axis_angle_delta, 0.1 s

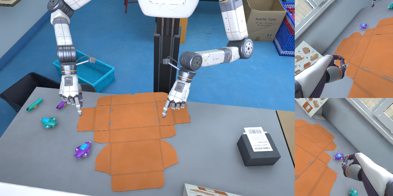R 521 -343 896, 5 2 -100, 97 24 6, 0, tips 32 78 95, 29 107 124, 5 40 64, -10 38 59, -22 38 54. L 466 72 871, 3 0 -100, -93 36 -3, 0, tips 33 -78 95, 29 -110 121, 5 -40 64, -10 -38 58, -22 -38 54. Base. Camera 1093 57 1608, -67 -11 -74, -14 99 -1

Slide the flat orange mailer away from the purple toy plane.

right position: 3.6 4.2 -2.9; rotation: 0.05 -0.31 0.95 4.7; thumb: 0.0 0.0 0.0; index: 0.0 0.4 -0.3; middle: 0.0 0.0 0.0; ring: 0.0 0.0 0.0; little: 0.0 0.0 0.0
left position: 4.2 3.2 -3.0; rotation: -0.08 -0.19 -0.98 5.6; thumb: 0.0 0.0 0.0; index: 0.0 0.0 0.0; middle: 0.0 0.0 0.0; ring: 0.0 0.0 0.0; little: 0.0 0.0 0.0
base: 0.0 0.0 0.0
